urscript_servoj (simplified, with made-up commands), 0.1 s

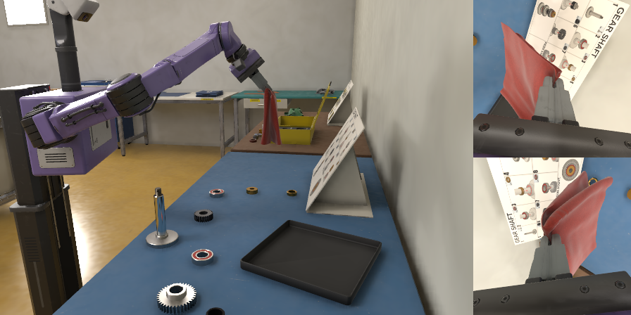R joints 108 22 103 66 -74 -94 -22, 689 -84 360, 63 19 -75, -76 -2 -65, 3. L joints 114 12 93 59 -71 -89 -17, 687 18 362, 64 -17 -75, 76 1 65, 3. Torso joints 707. Base. Camera 590 -1255 466, 0 96 -27, 100 -1 -2
right: servoj([1.8802, 0.3866, 1.7976, 1.1562, -1.2962, -1.6358, -0.3767])
right: rq_move(247)
left: servoj([1.9892, 0.2064, 1.6263, 1.0282, -1.2414, -1.5452, -0.2954])
left: rq_move(247)
set_torso([0.707])
set_base([0.000, 0.000, 0.0000])

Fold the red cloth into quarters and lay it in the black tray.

right: servoj([1.8787, 0.3918, 1.7967, 1.1577, -1.2991, -1.6343, -0.3754])
right: rq_move(255)
left: servoj([1.9897, 0.2001, 1.6233, 1.0233, -1.2419, -1.5483, -0.2943])
left: rq_move(255)
set_base([0.045, -0.002, -0.0944])
